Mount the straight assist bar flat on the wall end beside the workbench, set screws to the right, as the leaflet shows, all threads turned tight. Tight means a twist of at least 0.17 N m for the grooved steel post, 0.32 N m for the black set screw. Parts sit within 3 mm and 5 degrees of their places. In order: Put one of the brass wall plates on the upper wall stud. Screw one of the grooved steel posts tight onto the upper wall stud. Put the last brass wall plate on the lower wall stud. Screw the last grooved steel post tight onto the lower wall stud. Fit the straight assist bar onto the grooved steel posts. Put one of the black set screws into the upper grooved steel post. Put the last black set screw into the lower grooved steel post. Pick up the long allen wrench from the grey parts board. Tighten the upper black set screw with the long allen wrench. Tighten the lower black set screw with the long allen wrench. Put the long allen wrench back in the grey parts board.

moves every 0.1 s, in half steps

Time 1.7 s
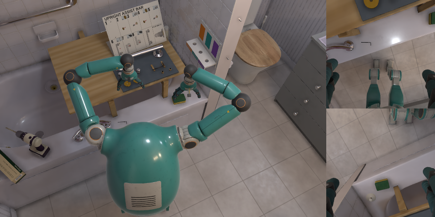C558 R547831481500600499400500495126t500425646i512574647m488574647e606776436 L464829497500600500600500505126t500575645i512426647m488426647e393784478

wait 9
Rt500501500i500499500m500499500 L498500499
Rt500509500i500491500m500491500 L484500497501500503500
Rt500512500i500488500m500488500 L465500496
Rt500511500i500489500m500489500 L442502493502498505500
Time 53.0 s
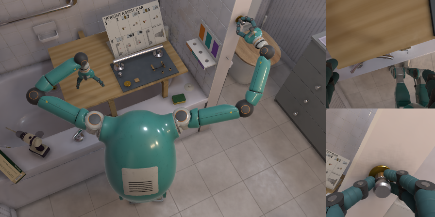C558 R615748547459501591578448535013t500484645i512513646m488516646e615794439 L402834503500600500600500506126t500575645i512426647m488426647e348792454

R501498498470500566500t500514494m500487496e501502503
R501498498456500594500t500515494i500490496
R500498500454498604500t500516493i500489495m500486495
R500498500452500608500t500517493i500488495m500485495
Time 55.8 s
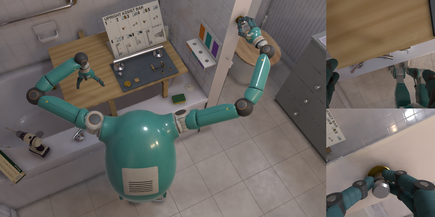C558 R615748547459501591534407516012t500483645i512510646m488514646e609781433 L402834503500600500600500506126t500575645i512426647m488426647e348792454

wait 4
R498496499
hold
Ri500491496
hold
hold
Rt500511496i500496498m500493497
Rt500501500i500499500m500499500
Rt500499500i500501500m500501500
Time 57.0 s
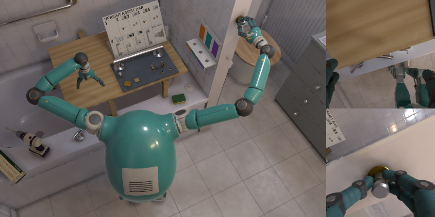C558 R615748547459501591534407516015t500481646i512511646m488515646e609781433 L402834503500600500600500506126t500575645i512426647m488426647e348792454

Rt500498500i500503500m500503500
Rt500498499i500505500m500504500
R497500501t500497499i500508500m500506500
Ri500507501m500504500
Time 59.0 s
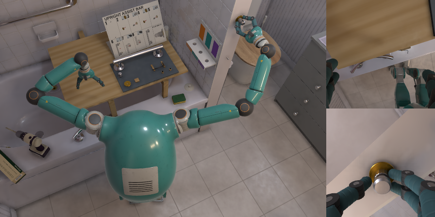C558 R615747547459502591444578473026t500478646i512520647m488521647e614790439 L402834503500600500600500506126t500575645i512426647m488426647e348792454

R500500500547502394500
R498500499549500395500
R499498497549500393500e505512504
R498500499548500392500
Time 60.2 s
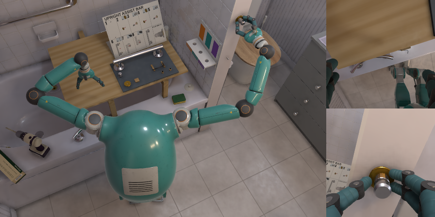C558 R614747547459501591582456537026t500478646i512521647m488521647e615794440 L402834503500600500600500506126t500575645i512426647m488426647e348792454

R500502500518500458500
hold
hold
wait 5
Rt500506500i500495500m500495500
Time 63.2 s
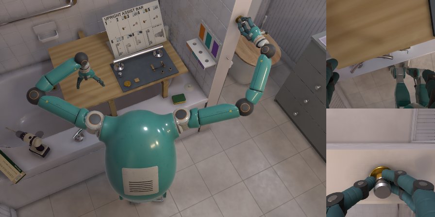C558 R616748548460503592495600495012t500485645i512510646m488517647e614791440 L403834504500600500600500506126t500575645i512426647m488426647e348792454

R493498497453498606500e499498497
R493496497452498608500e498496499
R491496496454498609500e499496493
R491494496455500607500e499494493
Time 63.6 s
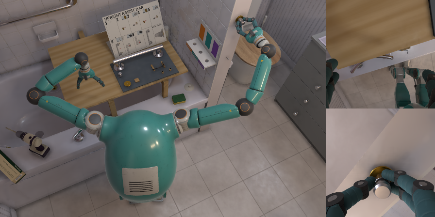C558 R616749548459503591427559465012t500485645i512510646m488517647e614791439 L403834503500600500600500506126t500575645i512426647m488426647e348792454

R493492497453500606500
R493492495452500608500
R493490497454500609500i500489495m500483493
R494490498455500607500
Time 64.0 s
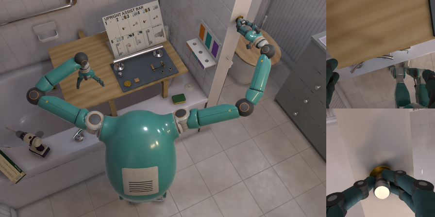C558 R616749548459503591409487459012t500485645i512510646m488517647e613788437 L402834503500600500600500506126t500575645i512426647m488426647e348792454

R494490498455500607500
R496490498454502609500e497490492
R498490499454502609500
R498490499455500607500t500519491i500491496m500485494
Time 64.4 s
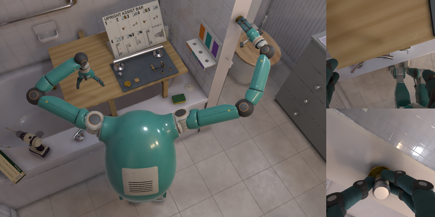C558 R615749547458502591450416479012t500484645i512509645m488516646e612786435 L402834503500600500600500506126t500575645i512426647m488426647e348792454

R500492500453500606500
R500492500452500608500
R500494500464502585500
R502496501483502541500i500493497
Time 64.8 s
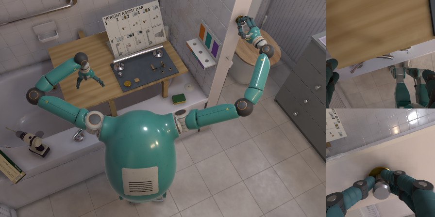C558 R614748547459501591530406515011t500484645i512508645m488516646e609781433 L402834503500600500600500506126t500575645i512426647m488426647e348792454

R502496501
Rt500518492i500494498m500486495
R502496501502500501500t500520491i500493497m500484494
hold
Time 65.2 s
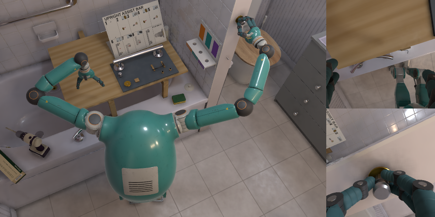C558 R614748547459501591534408517011t500484645i512508645m488516646e609781433 L402834503500600500600500506126t500575645i512426647m488426647e348792454

hold
Rt500510496i500496499m500492498
Rt500499500i500500501m500499500
Rt500498500i500502500m500501500
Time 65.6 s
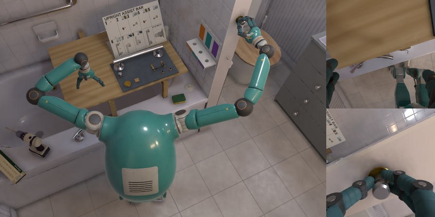C558 R614748547459501591535408517013t500482645i512509646m488517646e609781433 L402834503500600500600500506126t500575645i512426647m488426647e348792454

Rt500498500i500503500m500503500
Rt500498500i500505500m500505500
Rt500498499i500505500
Rm500501500
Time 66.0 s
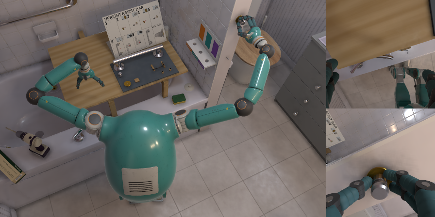C558 R614748547459501591534408516021t500478645i512513646m488521646e609781433 L402834503500600500600500506126t500575645i512426647m488426647e348792454

hold
hold
hold
R500502500510500476500
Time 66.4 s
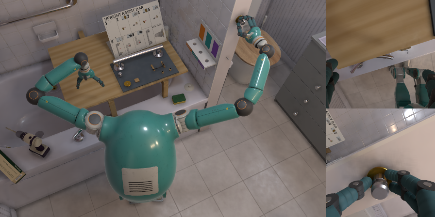C558 R614748547459501591532407515022t500478645i512514646m488520646e609781433 L402834503500600500600500506126t500575645i512426647m488426647e348792454

R500502500530500434500i500503500
R502500501543500403500i500505500
R502502501547500394500t500500501i500505501m500501500e512526514
R502500501547500394500
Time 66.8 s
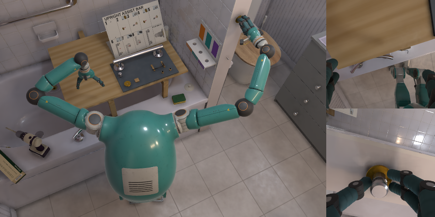C558 R615748547458501591464408485025t500478645i512518646m488520646e611785435 L402834503500600500600500506126t500575645i512426647m488426647e348792454

R502500501549500395500
R503498499549500395500i500501500
R500500500547502394500i500501500
R500500500548502392500
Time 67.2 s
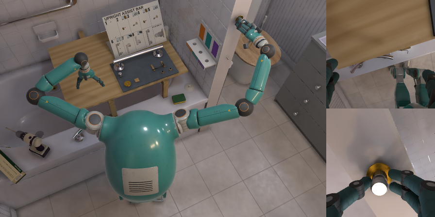C558 R615748547459502591416460463025t500478646i512520646m488521646e613788437 L402834503500600500600500506126t500575645i512426647m488426647e348792454

R500500500548500392500
R500498500547500394500i500501500
R500498500549500395500
R500500500549500395500
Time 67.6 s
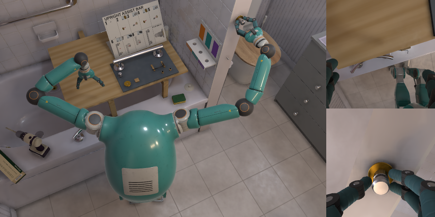C558 R615748547459502591424554464026t500478646i512520646m488521646e613790438 L402834503500600500600500506126t500575645i512426647m488426647e348792454

R500500500547500394500
R500500500548502392500
R498498499548502392500
R498498499547500394500
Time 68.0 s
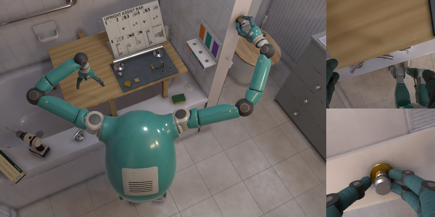C558 R615747547460502591489599493026t500478646i512521646m488521646e614791439 L402834503500600500600500506126t500575645i512426647m488426647e348792454

R498500499547500394500e504510506
R500500500549500395500
R498500499549500395500
R498502499548500392500
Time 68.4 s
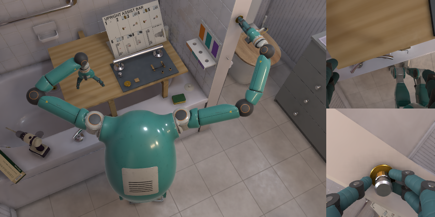C558 R614747547460502591562574526026t500478646i512521646m488521646e614793440 L402834503500600500600500506126t500575645i512426647m488426647e348792454

R498500499548500392500
R500502500547500394500
R500502500549500395500
R500502500549500393500
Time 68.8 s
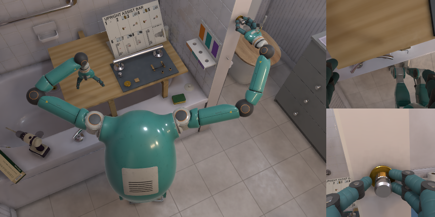C558 R614748547459501591591496541026t500478646i512521646m488521646e615794440 L402834503500600500600500506126t500575645i512426647m488426647e348792454

R500500500548500392500
R500502500537500418500
R500502500519500460500
hold
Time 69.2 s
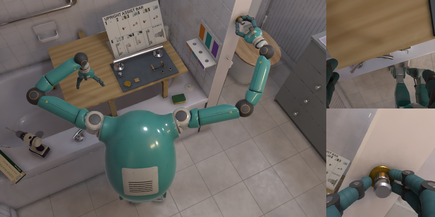C558 R614748547459501591577446535026t500478646i512521646m488521646e615794440 L402834503500600500600500506126t500575645i512426647m488426647e348792454

hold
Rt500505500i500496500m500496500
Rt500506500
Ri500495500m500496500
Rt500506500i500495500m500501500
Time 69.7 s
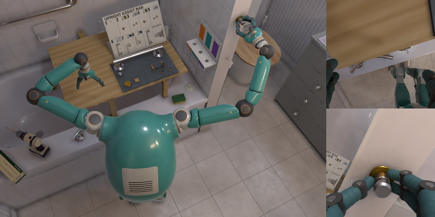C558 R614748547459501591577447535019t500482646i512517646m488519647e615794440 L402834503500600500600500506126t500575645i512426647m488426647e348792454

Rt500501500i500495500m500501500
Ri500495500
Rt500503499i500499500m500499500
Rt500511496i500495498m500493498
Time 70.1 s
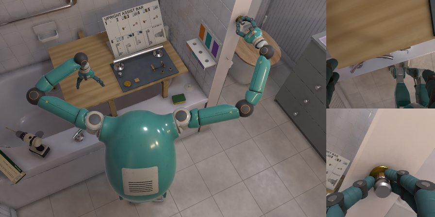C558 R614748547459501591577447535017t500483646i512514647m488520647e615794440 L402834503500600500600500506126t500575645i512426647m488426647e348792454

Rt500517493i500491496m500488496
Ri500490496
R502500501497502507500
R502498501480500543500e500502504
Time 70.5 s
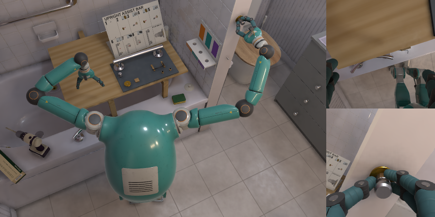C558 R614748547459501591578449535013t500485645i512513646m488518646e615794440 L402834503500600500600500506126t500575645i512426647m488426647e348792454

R502498501463500582500t500515493m500489496
R502498501455500602500t500514494
R502500501451500605500
R502500501451498607500t500515494i500491496m500488496
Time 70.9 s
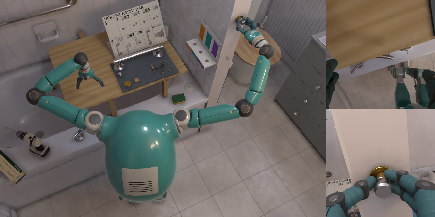C558 R614747547460501592590521539013t500485645i512513646m488519646e615793440 L402834503500600500600500506126t500575645i512426647m488426647e348792454

R500500500452498608500t500517493i500489496m500487496
R500500500452500608500t500518492i500488495m500485495e500500500
R498502499451500605500t500519491i500487494
R498502499451498605500
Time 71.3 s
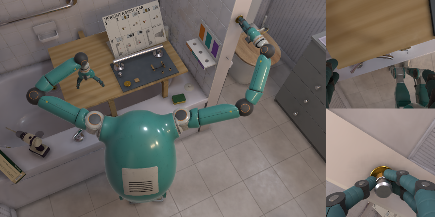C558 R615747548460502592543588517013t500486645i512513646m488518646e614793440 L402834503500600500600500506126t500575645i512426647m488426647e348792454

R496502498452498608500
R494500498452498608500
R494500498451498607500
R493500497453498606500e501498498
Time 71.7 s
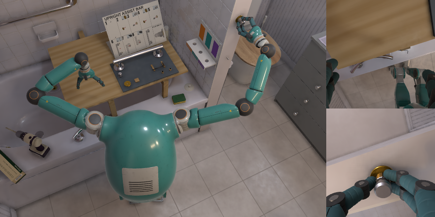C558 R616748548459502591466592483012t500486645i512513646m488518646e614791440 L403834503500600500600500506126t500575645i512426647m488426647e348792454

R493498497453498606500
R493496497452498608500
R491496496452498608500
R491494496453500606500
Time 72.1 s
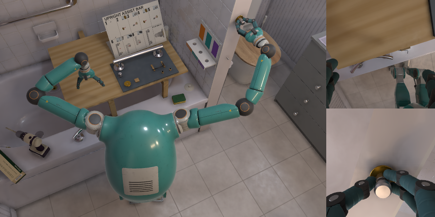C558 R616749548459503591413530460012t500486645i512512646m488518646e614790439 L403834503500600500600500506126t500575645i512426647m488426647e348792454

R491494496455500607500
R491492496454500609500
R493490497454498609500e497492497
R494490498455498607500e497494497
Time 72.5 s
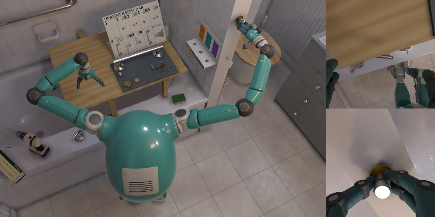C558 R615749548459503591418456464012t500485645i512512645m488518646e613788437 L403834503500600500600500506126t500575645i512426647m488426647e348792454

R494490498455500607500e494488493
R494490498452500608500e491484490
R496490498454500609500e492482492
R496490498455500607500i500489496e491480490
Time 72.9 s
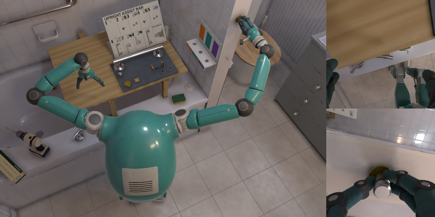C558 R614749548458502591487401496012t500485646i512511645m488517646e611785435 L402834503500600500600500506126t500575645i512426647m488426647e348792454

R498490499458500600500e490480492
R498492499473500565500e493486497
Re498496499
hold
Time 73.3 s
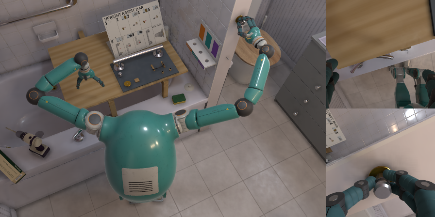C558 R614749548459502591534407517012t500485646i512511645m488517646e610782434 L402834503500600500600500506126t500575645i512426647m488426647e348792454

hold
R500500500500500500500
hold
hold
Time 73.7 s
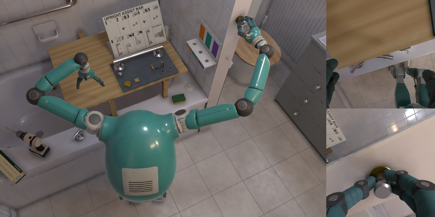C558 R614749547459502591534407517012t500485645i512512646m488518646e610782433 L402834503500600500600500506126t500575645i512426647m488426647e348792454

hold
R500500500
hold
hold
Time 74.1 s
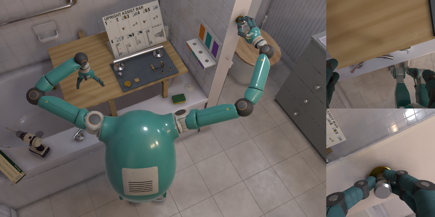C558 R614749547459502591534407517012t500485645i512512646m488518646e610782433 L402834503500600500600500506126t500575645i512426647m488426647e348792454

hold
Ri500490496
Rt500509497i500495499m500493498
Rt500499500i500501500m500500501
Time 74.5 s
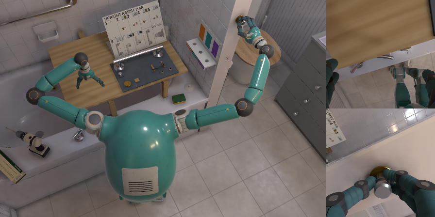C558 R614749547459502591534407517013t500485646i512512646m488518646e610782433 L402834503500600500600500506126t500575645i512426647m488426647e348792454

Rt500498500i500501500m500502500
Rt500497500i500503500m500503500
Rt500497499i500504499m500504499
Rt500495500i500507500m500504500
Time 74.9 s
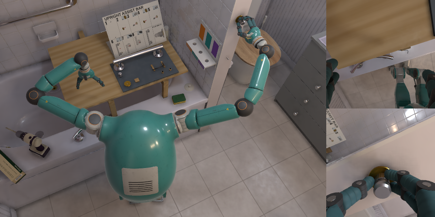C558 R614749547459502591534407517019t500481646i512515646m488521647e610782433 L402834503500600500600500506126t500575645i512426647m488426647e348792454

Rt500496500m500502500
Rm500499500
R500498500513500473500
R502496501533500431500
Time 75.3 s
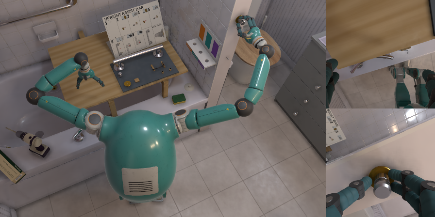C558 R614749547459501591527405513026t500478646i512520646m488522647e610782434 L402834503500600500600500506126t500575645i512426647m488426647e348792454

R501496503546500402500
R502498501547502394500
R502500501547502394500
R500500500547500394500
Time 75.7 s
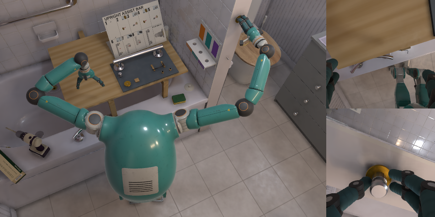C558 R615748548459501591454414480026t500477646i512520646m488521647e612786436 L402834503500600500600500506126t500575645i512426647m488426647e348792454

R502500501547500394500
R502498501549500393500t500501500
R500500500549500393500
R500500500547502394500
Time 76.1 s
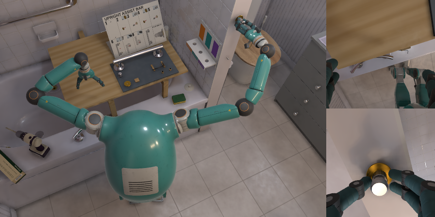C558 R615748548458501591410483459026t500478646i512520646m488521647e613788438 L402834503500600500600500506126t500575645i512426647m488426647e348792454

R500500500547502394500e505514509
R500498500547500394500
R500498500547500394500
R500500500548500392500
